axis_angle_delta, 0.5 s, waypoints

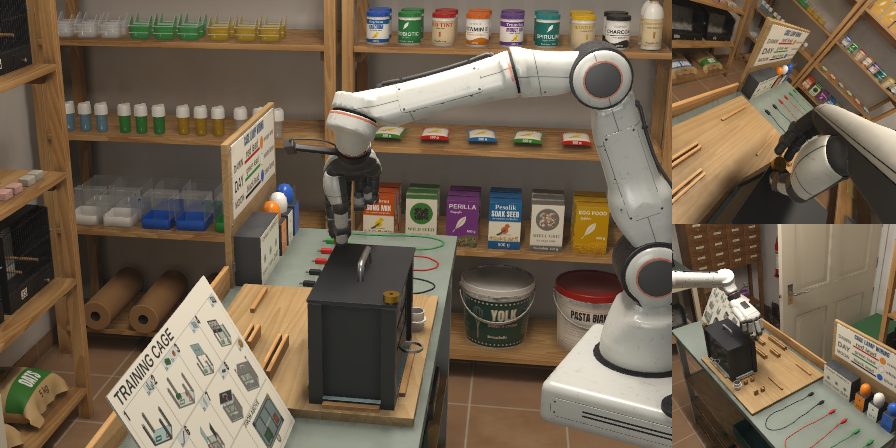R 618 131 244, -1 0 -100, 56 -83 0, 30, tips 21 41 177, 33 92 178, 9 92 178, -14 58 91, -31 56 82. Base. Camera -323 1701 889, 49 -81 -32, -86 -52 -1

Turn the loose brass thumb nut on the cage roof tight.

position: -0.2 -0.1 0.1; rotation: 0.01 -0.01 1.00 46.9; gripper: 2.9; thumb: 0.0 0.0 0.0; index: -0.1 0.0 0.0; middle: 0.0 0.0 0.0; ring: 0.0 -0.1 0.3; little: 0.0 -0.1 0.3
base: 0.0 0.0 0.0
